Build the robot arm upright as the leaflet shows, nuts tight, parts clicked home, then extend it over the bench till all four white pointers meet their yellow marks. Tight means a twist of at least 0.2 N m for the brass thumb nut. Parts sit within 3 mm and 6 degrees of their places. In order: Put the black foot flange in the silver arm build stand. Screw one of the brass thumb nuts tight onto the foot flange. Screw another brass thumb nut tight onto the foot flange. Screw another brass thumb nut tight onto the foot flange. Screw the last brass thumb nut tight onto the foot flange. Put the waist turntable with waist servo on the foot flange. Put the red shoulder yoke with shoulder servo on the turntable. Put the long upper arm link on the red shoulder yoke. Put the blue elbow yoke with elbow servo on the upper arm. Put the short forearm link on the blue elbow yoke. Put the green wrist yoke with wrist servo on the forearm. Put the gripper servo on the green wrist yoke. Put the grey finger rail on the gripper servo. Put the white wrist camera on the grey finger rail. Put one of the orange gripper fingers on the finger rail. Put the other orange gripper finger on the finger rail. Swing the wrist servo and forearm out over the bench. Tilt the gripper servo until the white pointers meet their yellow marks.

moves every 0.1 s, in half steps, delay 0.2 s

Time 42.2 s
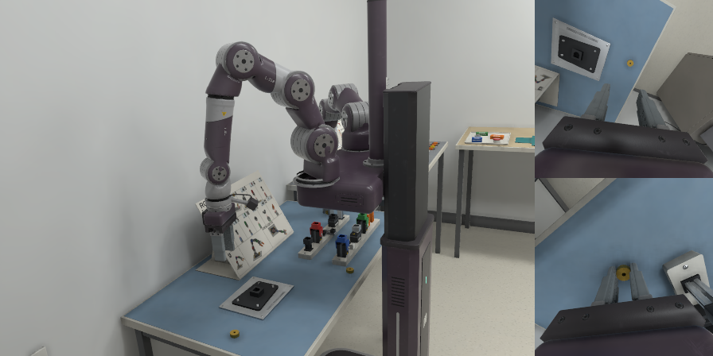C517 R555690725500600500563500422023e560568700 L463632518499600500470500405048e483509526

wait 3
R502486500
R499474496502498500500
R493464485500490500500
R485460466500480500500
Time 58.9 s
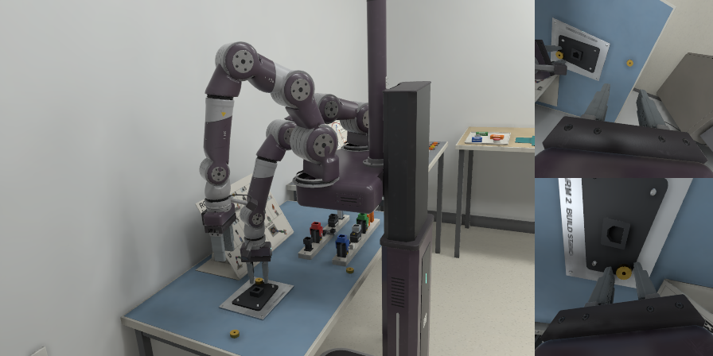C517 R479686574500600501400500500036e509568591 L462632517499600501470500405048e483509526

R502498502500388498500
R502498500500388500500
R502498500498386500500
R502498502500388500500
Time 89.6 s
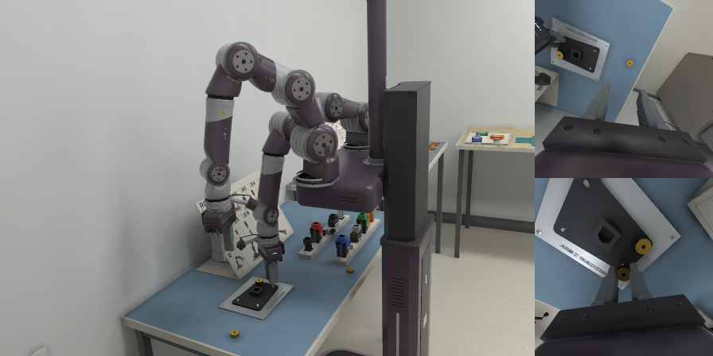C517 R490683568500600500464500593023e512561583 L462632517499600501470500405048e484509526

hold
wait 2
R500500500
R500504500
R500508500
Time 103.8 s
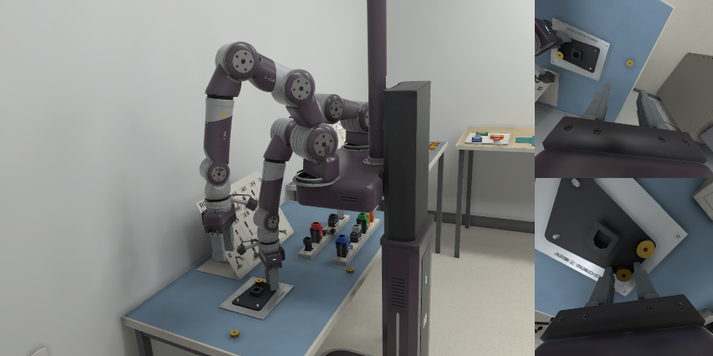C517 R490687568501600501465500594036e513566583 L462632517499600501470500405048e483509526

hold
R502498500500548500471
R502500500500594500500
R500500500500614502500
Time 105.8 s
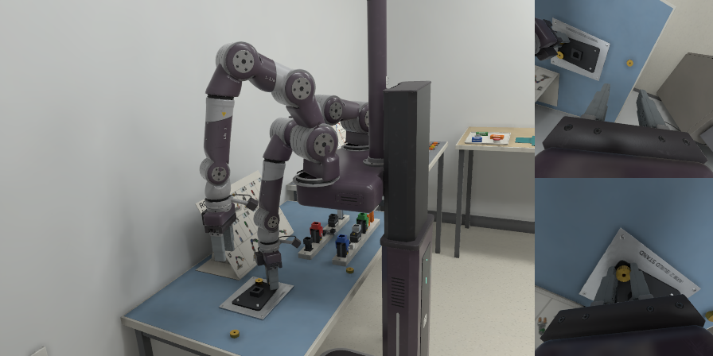C517 R490687568500600500517500402025e512566583 L462632517499600501470500405048e483509526

R500500500502612502500
R500500500502614502500
R500500500500614502500
R500500500500614502500
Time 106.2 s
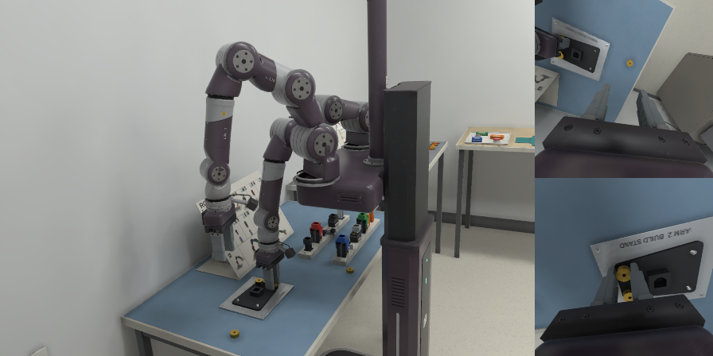C517 R490687568500600500439501421025e512566583 L463632517499600501470500405048e483509526

R500500500500612502500
R500500500500612502500
R500500500500614502500
R500500500500612502500
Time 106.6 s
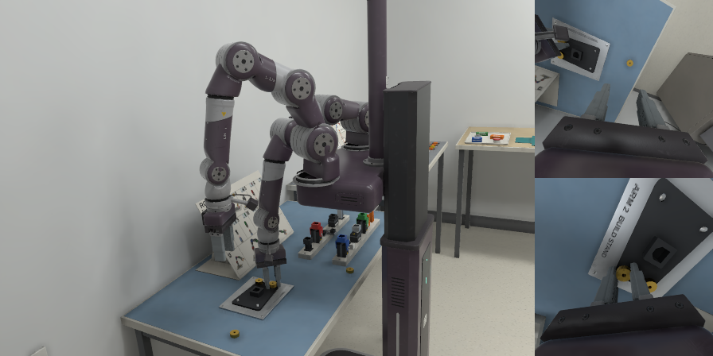C517 R490687568501600500400501493025e512566583 L462632517499600501470500405048e483509526

R500500500500604502500
R500500500500566502500
hold
hold
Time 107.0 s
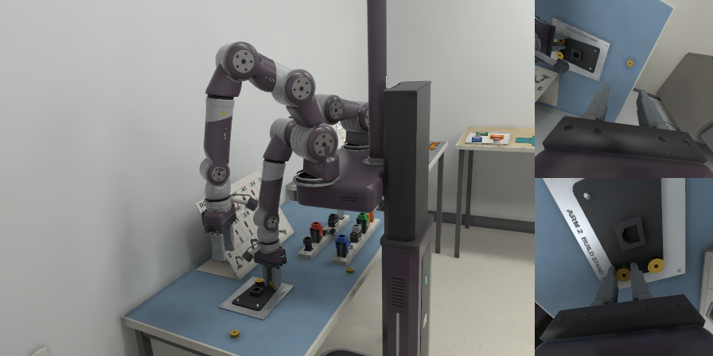C517 R490688568501600500424501565025e512566583 L462632517499600501470500405048e483509526

hold
R500500500500454500511
R500500500500406500500
R502500502498388500500
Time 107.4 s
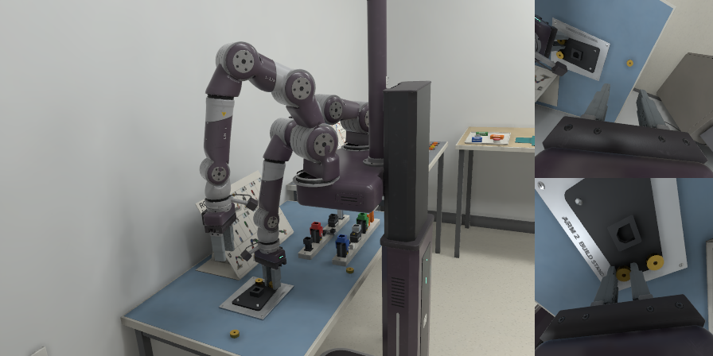C517 R490688568501600500425500566025e512566583 L462632517499600501470500405048e483509526

R502498502498386500500
R502498502500386500500
R502498502500386500500
R502498502498388500500
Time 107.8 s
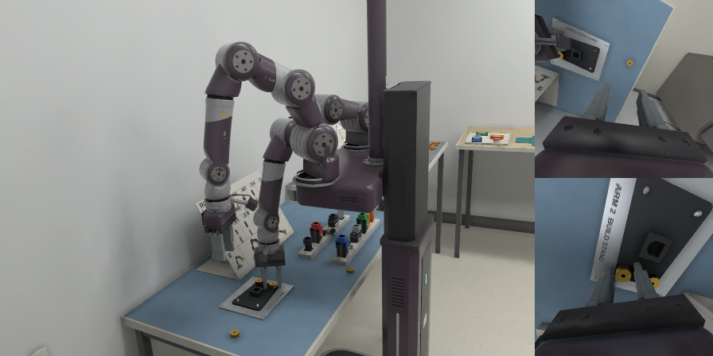C517 R490688567500600500401500490036e512566583 L462632517499600501470500405048e483509526

R502498502498388498500
R502498502500388498500
R502498500500386500500
R502498500500386500500
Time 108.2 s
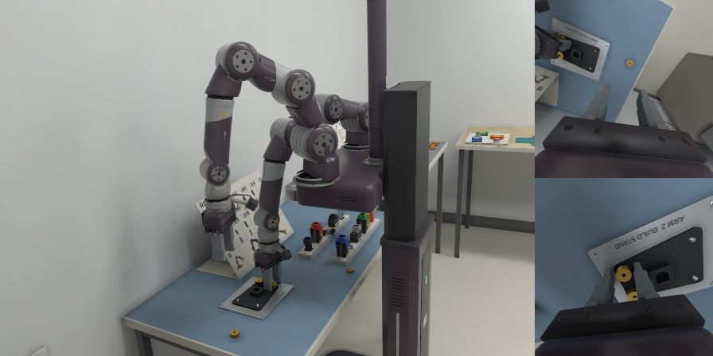C517 R490688568500600500441500419036e512566583 L462632517499600501470500405048e483509526

R500500502500388500500
R500500502500390500500
R502498500498386500500
R502498500498388498500
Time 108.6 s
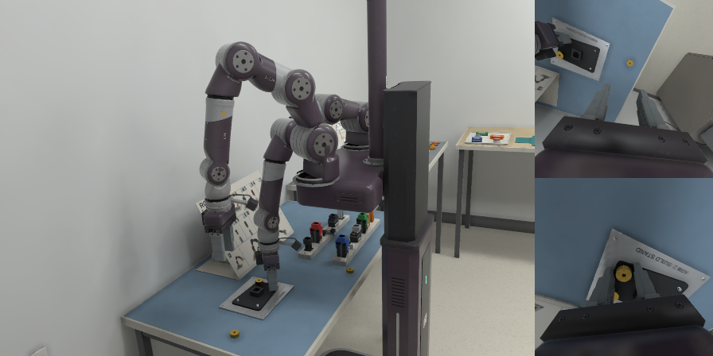C517 R490688568500600500521500402036e513566583 L462632517499600501470500405048e483509526

R502498502500386500500
R500498502500388500500
R500498500500388500500
R502500500500388500500
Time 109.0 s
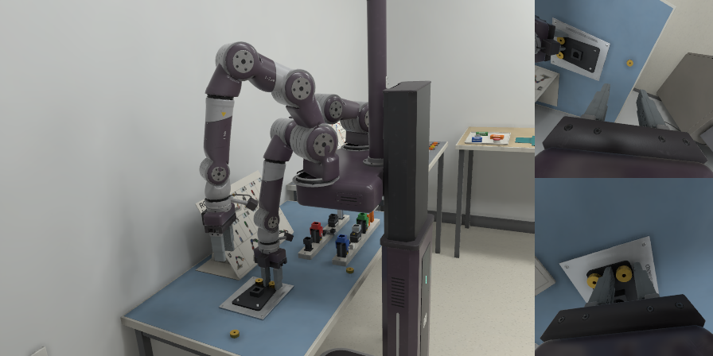C517 R490688568500600500587500450036e513566584 L462632517499600501470500405048e483509526

R502498502500386500500
R502498502498388500500
R502498502498388500500
R502498502500388500500
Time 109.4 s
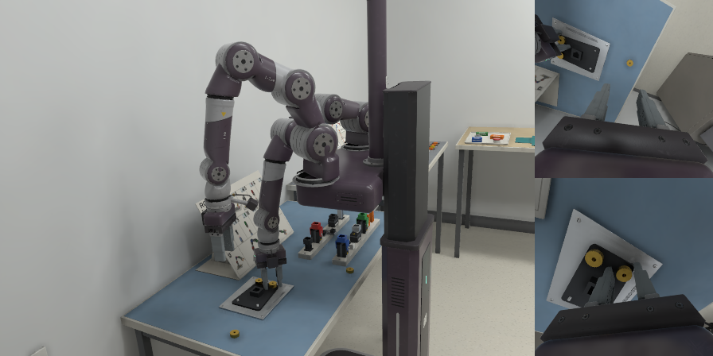C517 R490688568500600500595500531036e513566583 L462632517499600501470500405048e483509526

R502498500500388500500
R502500500500386500500
R502500502500388500500
R502498502500388500500
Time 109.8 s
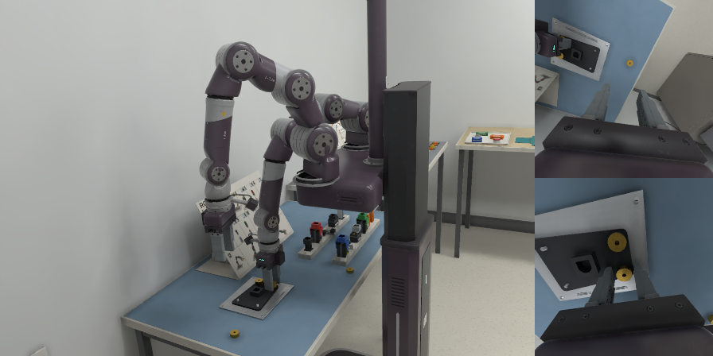C517 R490688567500600500541500591036e513566583 L462632517499600501470500405048e483509526

R500498502498394498500
R500498502498432498500
hold
hold
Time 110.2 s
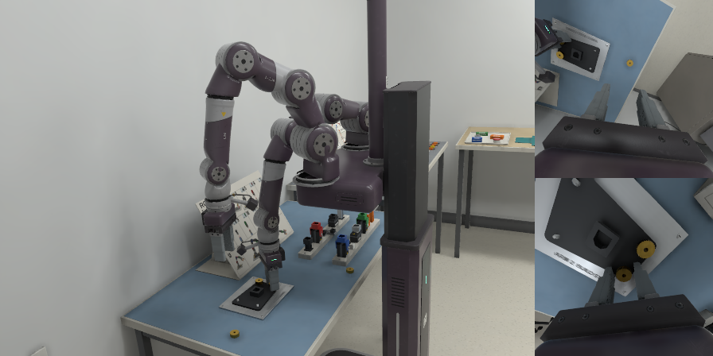C517 R490688568501600500465500594036e513566584 L462632517499600501470500405048e483509526

hold
R502500500500546502471
R502500500502592502500
R502498502502612500500
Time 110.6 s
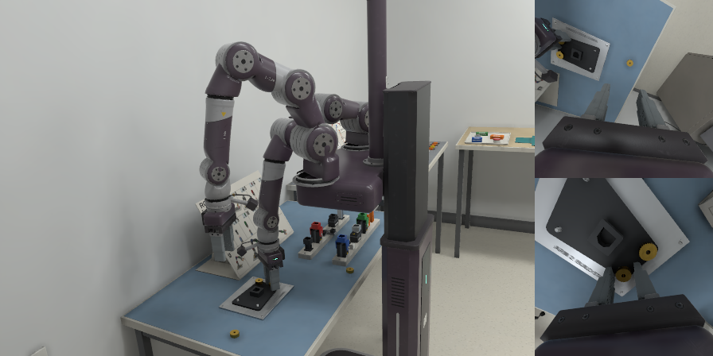C517 R490688568500600500465500594036e513566584 L462632517499600501470500405048e483509526

R502498502500614500500
R502498500500614502500
R502498500502614502500
R502498500500614500500e495498495 Le502502498
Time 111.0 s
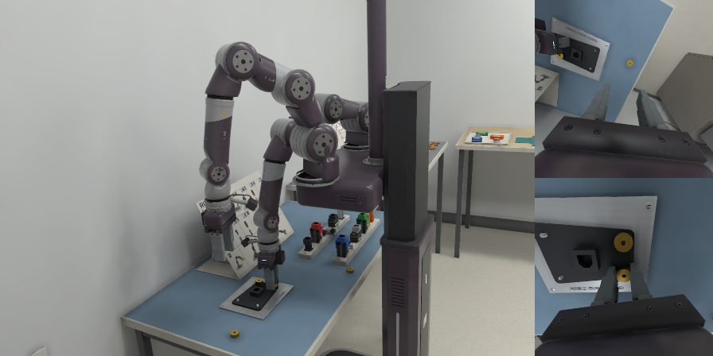C517 R490688568500600500544500590024e513567584 L462632517499600501470500405048e483509526

R502498500500612500500
R502498500500612500500
R502498500500614500500
R502498500500612500500
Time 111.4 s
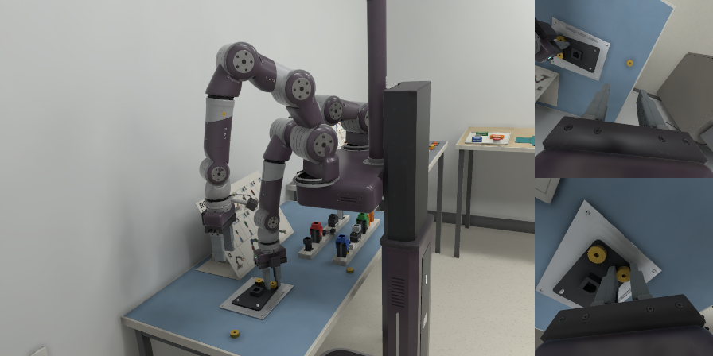C517 R490688568500600500593500538024e512566583 L462632517499600501470500405048e484509526

R500498500500612500500
R500498500500614500500
R500498500502614500500
R500498500502612500500
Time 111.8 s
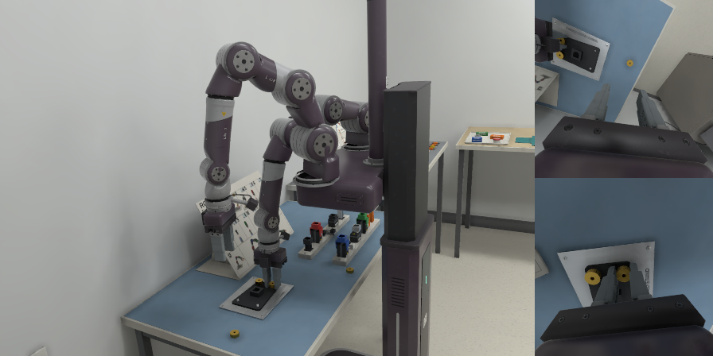C517 R490688568500600500585500447023e512566583 L462632517499600501470500405048e484509526

R500498500500612502500
R500498500500612502500
R500498500502614502500
R500498500502614502500
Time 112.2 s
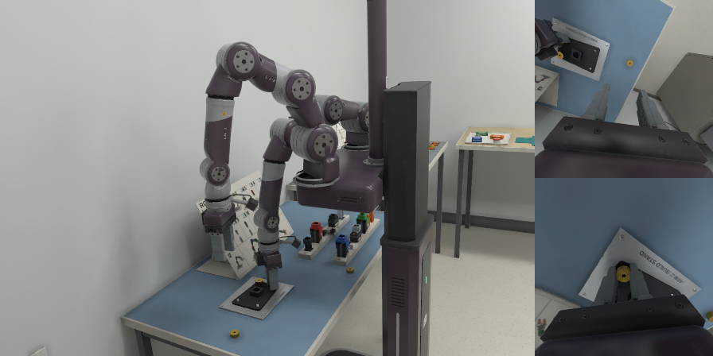C517 R490688568500600500517500401023e512566583 L462632517499600501470500405048e484509526

R500500500500612500500
R500500500500612500500
R500500500500614502500
R500500502502614502500
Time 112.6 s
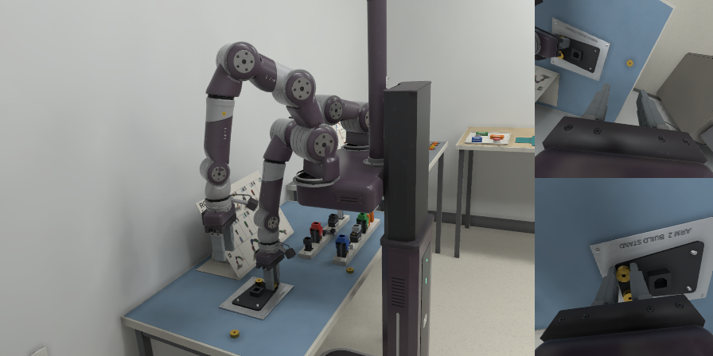C517 R490688567500600500439500421023e512566583 L463632517499600501470500405048e484509526

R500500502502612500500
R500500502500612500500
R500500502500614502500
R500500502502614502500
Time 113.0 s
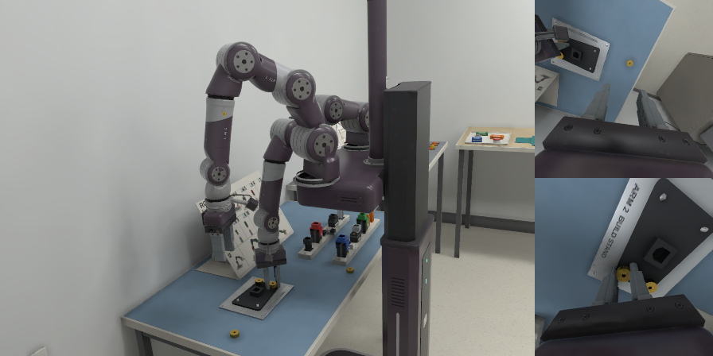C517 R490688567500600500400500493023e512567583 L463632517499600501470500405048e484509526

R500500502502606502500
R500500502500566502500
R500500502500524502500
hold
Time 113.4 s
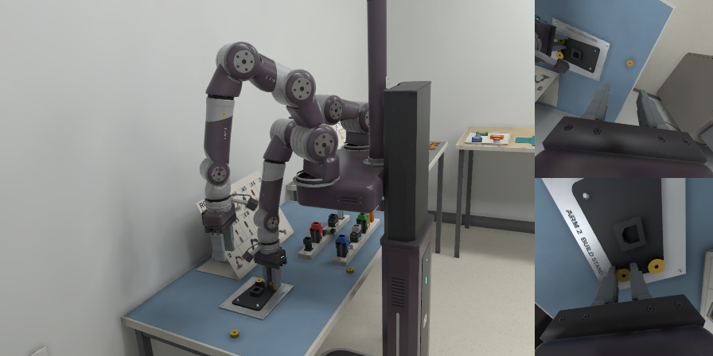C517 R490688567500600500424500565023e512567583 L462632517499600501470500405048e484509526

hold
R500500502500454500513
R500500502500410500500
R502500502500392500500
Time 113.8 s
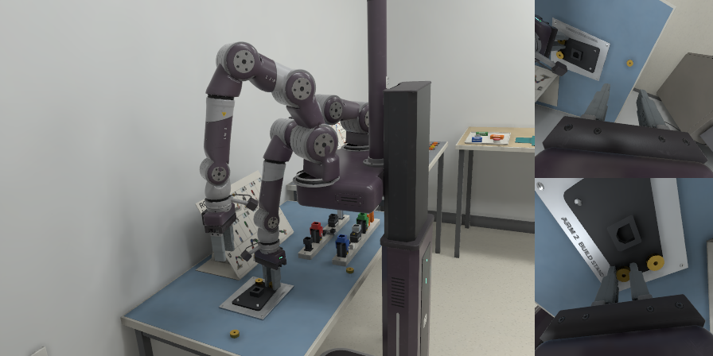C517 R490688567500600500425500567023e512567583 L462632517499600501470500405048e484509526

R502498502500392500500
R502498500500394500500
R502498500498394500500
R502498502498394500500
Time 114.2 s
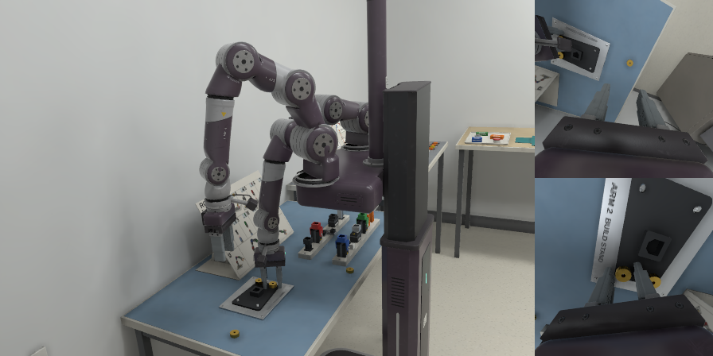C517 R490688568500600500400500495036e512567583 L462632517499600501470500405048e484509526

R502498502500392500500
R502498500500394500500
R502498500500396498500
R500498502500394498500
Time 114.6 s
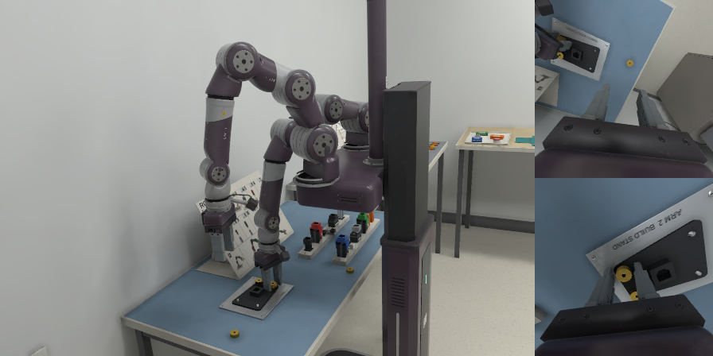C517 R490688568500600500433500426036e513567583 L462632517499600501470500405048e484509526

R500498502500394500500
R502500502498394500500
R502498500498394500500
R502498500500394500500
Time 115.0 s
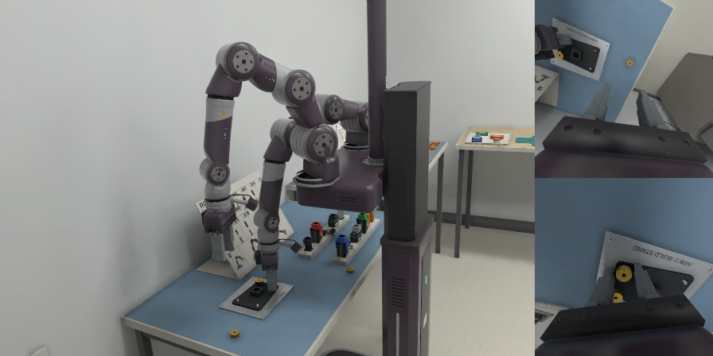C517 R490688568500600500506500400036e513567583 L462632517499600501470500405048e484509526

R500498500500394500500
R502500502500392500500
R502498502500394500500
R502498502500394500500
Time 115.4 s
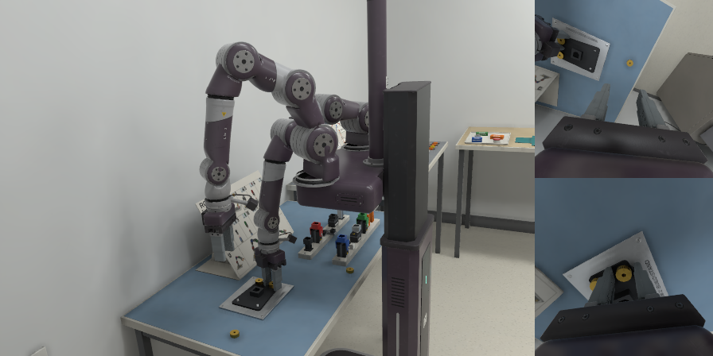C517 R490688567500600500575500433036e513567583 L462632517499600501470500405048e484509526

R502498502500396500500
R502500502500394500500
R500498500500394500500
R500498500500392500500
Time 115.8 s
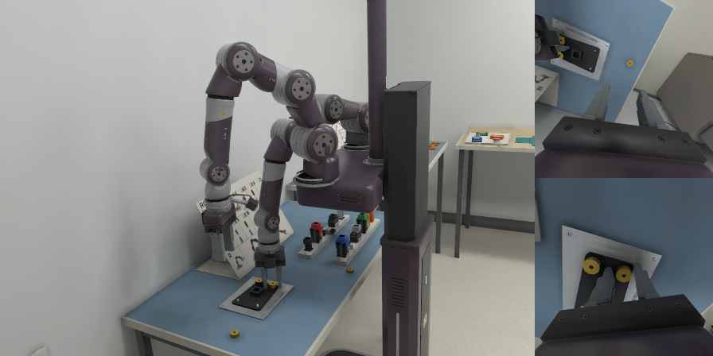C517 R490688568500600500600500505036e513567583 L462632517499600501470500405048e484509526

R502498502500394498500
R502500502500394498500
R502498500498396500500
R502498500498392500500
